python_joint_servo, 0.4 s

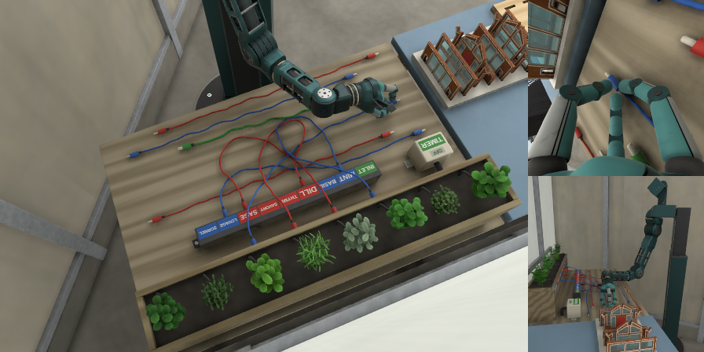R joints -45 17 83 81 -68 103, 280 483 25, -27 66 -70, 26 -65 -72, 12, tips 0 -15 152, 12 7 153, -12 7 152. Torso joints 586. Base. Camera 938 197 1057, -36 -6 -93, -6 100 -4
arm.servo_j([-0.791, 0.302, 1.440, 1.418, -1.181, 1.792])
arm.gripper.move(0.012)
arm.move_thumb(0.000, -0.015, 0.152)
arm.move_index(0.012, 0.007, 0.153)
arm.move_middle(-0.012, 0.007, 0.152)
torso.move(0.586)
base.move(0.000, 0.000, 0.000)

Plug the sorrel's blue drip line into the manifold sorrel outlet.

arm.servo_j([-0.797, 0.306, 1.400, 1.432, -1.170, 1.752])
arm.move_middle(-0.013, 0.007, 0.153)
